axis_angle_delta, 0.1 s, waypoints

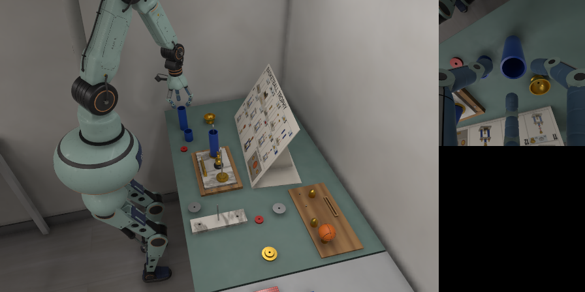R 281 218 154, 0 0 -100, 84 54 0, 53, tips 0 -35 147, 30 17 146, -30 17 147. Base. Camera 213 -1072 1010, 14 74 -66, 97 -22 -4

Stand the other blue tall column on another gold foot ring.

position: 0.2 0.1 -3.4; rotation: -0.65 -0.76 0.09 0.3; thumb: 0.0 0.0 0.0; index: 0.0 0.0 0.0; middle: 0.0 0.0 0.0
base: 0.0 0.0 0.0
